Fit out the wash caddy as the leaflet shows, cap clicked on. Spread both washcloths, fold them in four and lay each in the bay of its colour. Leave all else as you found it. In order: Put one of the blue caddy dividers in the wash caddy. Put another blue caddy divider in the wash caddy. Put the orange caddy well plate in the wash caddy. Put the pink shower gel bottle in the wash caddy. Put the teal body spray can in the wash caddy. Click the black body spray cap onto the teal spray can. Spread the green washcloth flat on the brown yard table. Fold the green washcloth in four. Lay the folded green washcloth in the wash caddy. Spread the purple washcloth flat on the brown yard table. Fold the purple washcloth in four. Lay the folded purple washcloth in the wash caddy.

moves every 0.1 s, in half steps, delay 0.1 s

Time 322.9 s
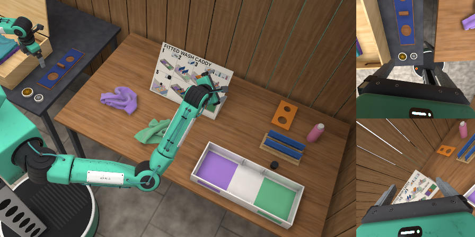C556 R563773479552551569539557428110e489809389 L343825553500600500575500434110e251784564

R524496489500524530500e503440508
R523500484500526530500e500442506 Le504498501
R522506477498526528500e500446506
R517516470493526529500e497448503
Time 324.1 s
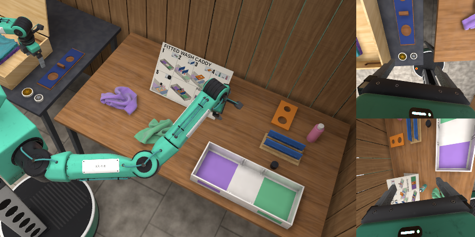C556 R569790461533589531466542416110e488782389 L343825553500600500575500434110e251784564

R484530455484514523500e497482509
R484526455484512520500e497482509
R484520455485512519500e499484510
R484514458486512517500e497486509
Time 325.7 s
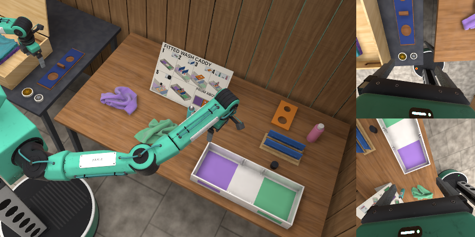C556 R562801436500600500436500423110e486773388 L343825553500600500575500434110e251784564

R497498497
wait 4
R496496499
R493494499
hold
hold
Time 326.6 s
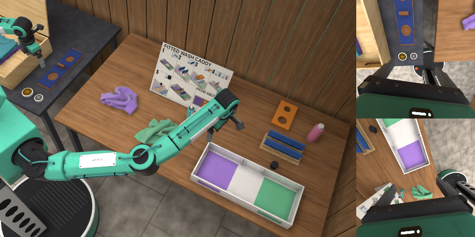C556 R561800436500600500436500423110e486773388 L343825553500600500575500434110e251784564

hold
B501499501
B505494502
B510486505
B516478508
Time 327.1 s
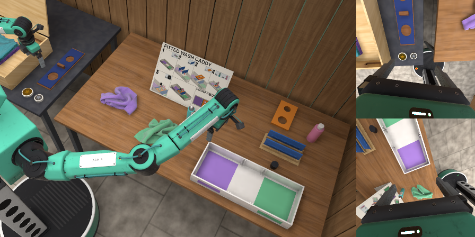C556 R561800437500600500436500423110e488773388 L343824553500600500575500434110e252784563

R506506497 B522471511
B528464513
B533458516
B537452518
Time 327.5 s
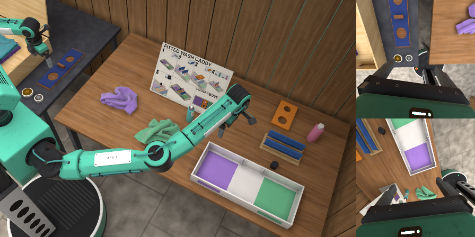C556 R576800443500600500438500421110e503773392 L354825552500600500577500437110e262784560

B539449519
B542446520
B543445521
B544444521
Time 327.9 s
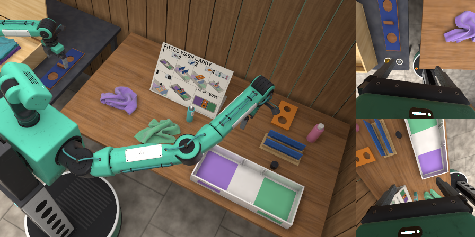C556 R601800455500600500443500418110e531773400 L373824552500600500581500441110e281784555

B544443521
B542445521
B540448520
B537452518
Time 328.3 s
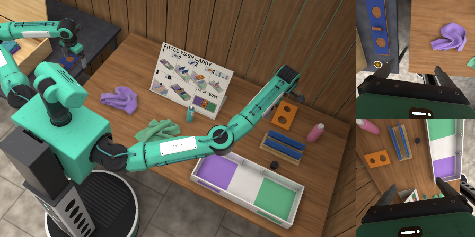C556 R628800470500600500448500415110e561773411 L395825553500600500584500446110e302784550

B533457516
B529462514
B524469512
B518477509
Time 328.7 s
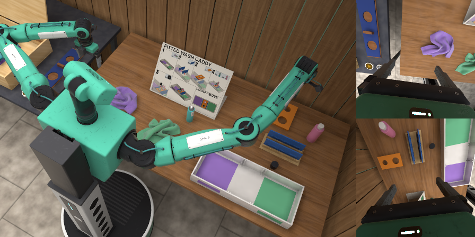C556 R649801483499600500452500412110e584773421 L412824554500600500587500450110e319784547

B512485506
B506492503
hold
hold
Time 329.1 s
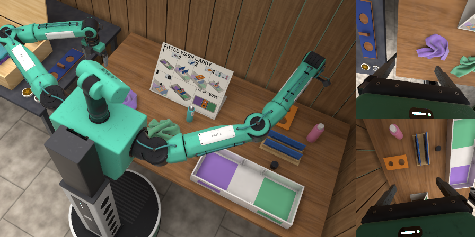C556 R656801489500600500454500411110e594773425 L418825555500600500588500452110e326784546

hold
hold
R498516493500500500495
R497534483500500500482
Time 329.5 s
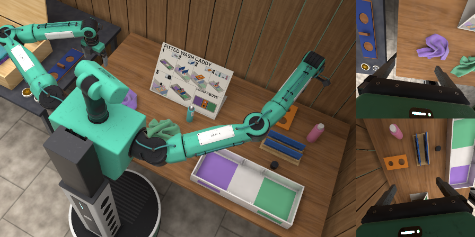C556 R656800488500600500454500411110e594773425 L418824555500600500588500452110e326784546

R495558468
R493578461500500500487
R493592458
R493594458501500501486e508540439
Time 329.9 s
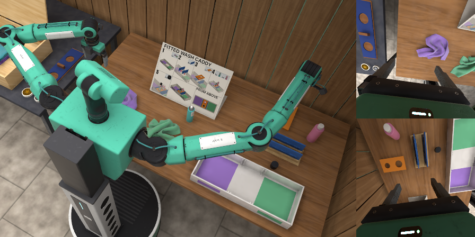C556 R655812483500600500454500411079e596779415 L418825555500600500588500452110e326784546

R493592458e505536445
R491592456500500500487e501532446
R493592458
R493592458500498500485
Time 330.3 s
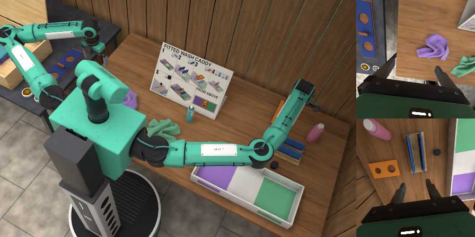C556 R654832475500600500454500411052e597787402 L418825555500600500588500452110e326784546

R491598456
R493602455500500500494
R493594461
R495578473
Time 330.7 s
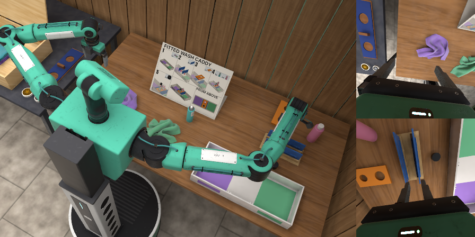C556 R653853466500600499454499411030e597794392 L418824555500600500588500452110e326784546

R494556486
R497534494
R499514499
hold
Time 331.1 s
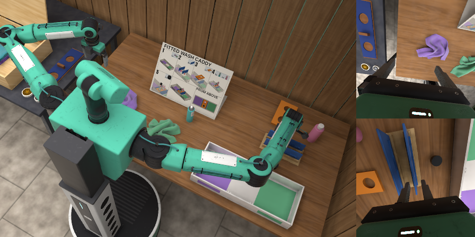C556 R653866462500600500454500411030e596798390 L418824555500600500588500452110e326784546

hold
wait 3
R499496501
hold
hold
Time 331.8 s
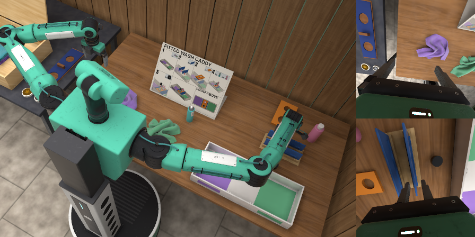C556 R653867462500600500454500411030e596798390 L418824555500600500588500452110e326784546

hold
R500502500500502500500
R501510501501504499500
R500522503503506500500
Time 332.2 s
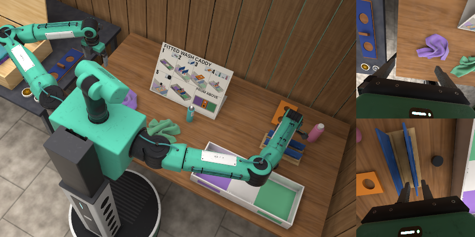C556 R653867463500600500453500412030e596798391 L418824555500600500588500452110e326784546

R500530503e503502514
R499532501500502500500
R499530501
R497522500
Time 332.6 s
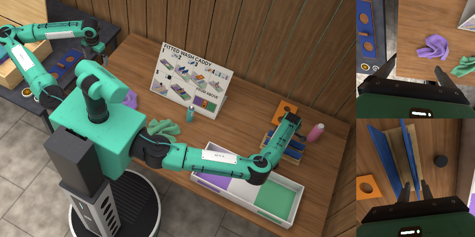C556 R653874463500600500451500413030e597799392 L418824555500600500588500452110e326784546

R499514499
hold
hold
hold
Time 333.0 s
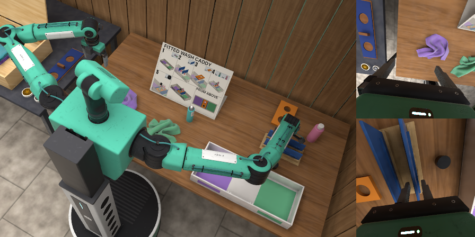C556 R654877463500600500451500413030e597800393 L418824555500600500588500452110e326784546

R497498500500500500470
hold
hold
hold
hold
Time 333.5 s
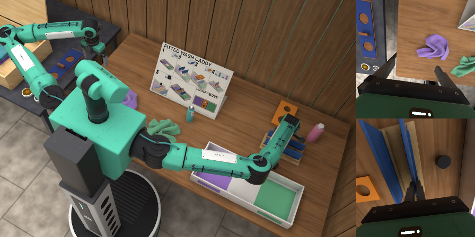C556 R654877464500600500451500413006e597800393 L418824555500600500588500452110e326784546

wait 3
R497480497
R496462496
R492446488500494500500
R485442472500482500500
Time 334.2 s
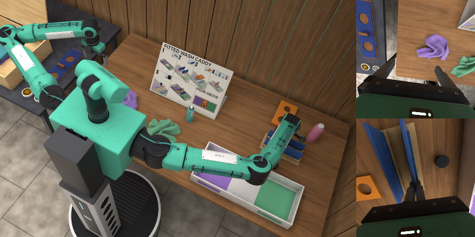C556 R653874463500600500451500413006e596799392 L418825555500600500588500452110e326784546

R471444449500466500500
R459450429500454500500
R456460421500448500500
R459466424499448501500
